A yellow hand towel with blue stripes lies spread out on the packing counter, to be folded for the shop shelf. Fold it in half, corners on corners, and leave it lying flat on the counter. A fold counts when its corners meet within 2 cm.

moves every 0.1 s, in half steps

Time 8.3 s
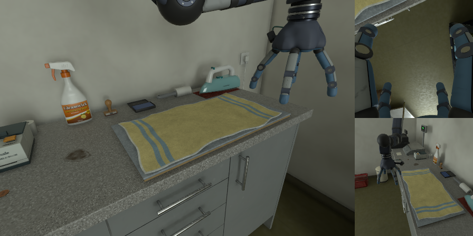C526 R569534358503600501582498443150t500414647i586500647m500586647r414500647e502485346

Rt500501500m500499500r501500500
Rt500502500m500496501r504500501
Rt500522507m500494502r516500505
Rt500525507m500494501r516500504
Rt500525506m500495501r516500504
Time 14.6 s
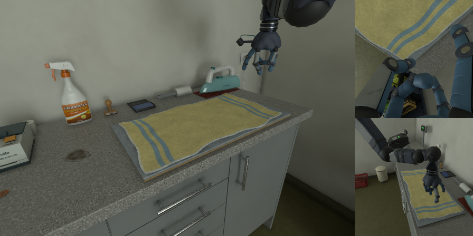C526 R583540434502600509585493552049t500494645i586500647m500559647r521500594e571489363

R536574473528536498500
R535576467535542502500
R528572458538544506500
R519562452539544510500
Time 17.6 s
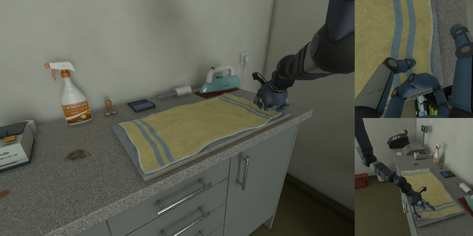C526 R588576425507578563597509477049t500494645i586500647m500559647r521500594e566507324

R500510500
R500510500
R500510500
R500510500
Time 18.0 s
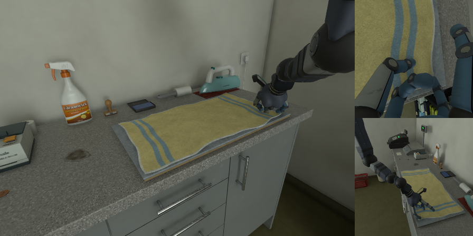C526 R588578425507578563597509478049t500494645i586500647m500559647r521500594e566507325

R500510500
R500510500
R500512500
R500498500500500500500m498501500
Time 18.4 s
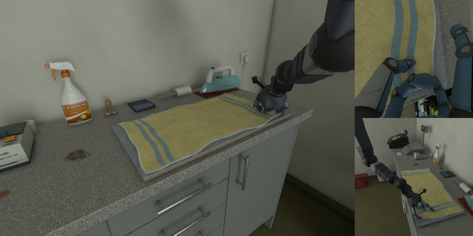C526 R588580425508577563597508477048t500494645i586500647m503557646r521500594e567507325

R498496499m494502501
Rm497501500
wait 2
Rm499500500
Rm499500500
R496504499
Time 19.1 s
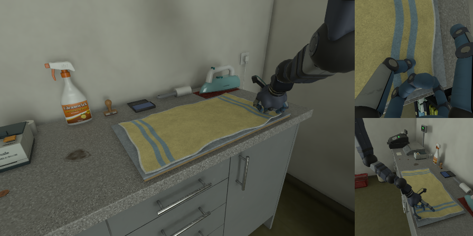C526 R588579425508577563597508477049t500494645i586500647m501558646r521500594e566507325

R492504500
R485504502
R479502506
R473502506
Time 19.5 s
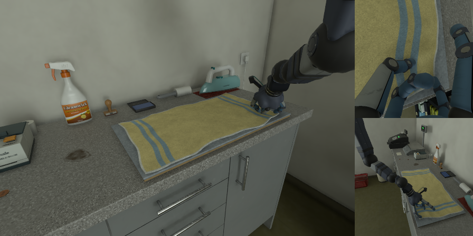C526 R584579425508577563597508477050t500494645i586500647m502560646r521500594e566507325

R473502506
R476502503
R480502504500500500500
R487506502497500489500
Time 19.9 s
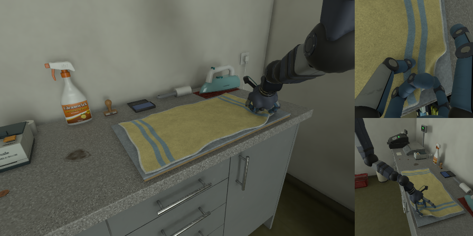C526 R580580426509577563597507477050t500494645i586500647m502560646r521500594e564507325

R493508502494500477500
R496506501
R500502500498500493500
hold
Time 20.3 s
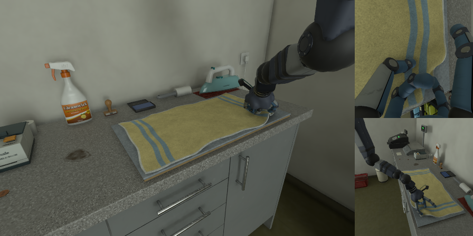C526 R580581427517578561597497477049t500494645i586500647m500559646r521500594e563507327

R500502500500500500500
hold
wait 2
Rm500487500
Rm500491502
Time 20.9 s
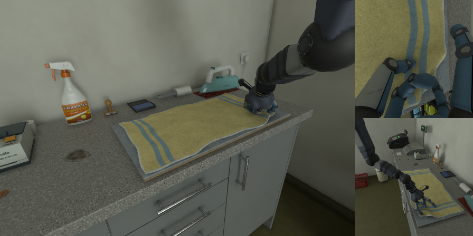C526 R580581427517577561597497477043t500494645i586500647m500553647r521500594e563507327

Rm500494503
Rm500490501
Rm500488500
Rm499486499
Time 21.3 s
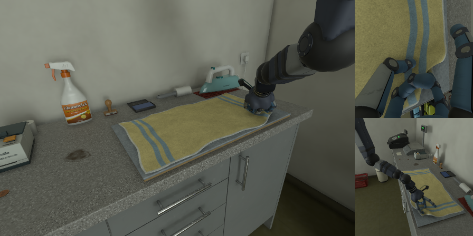C526 R580581427517577561597496477033t500494645i586500647m501543648r521500594e563507327

Rm499488499
Rm499488499
Rm499489499
Rm499489499
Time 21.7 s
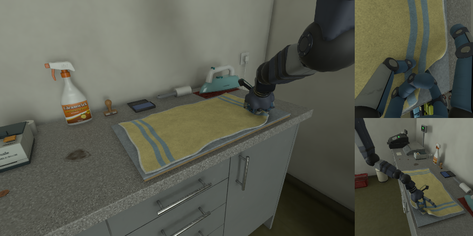C526 R580581427517577561597496477020t500494645i586500647m501530647r521500594e563507327

Rm499489498
Rm499489498
Rm499489497
Rm499493501
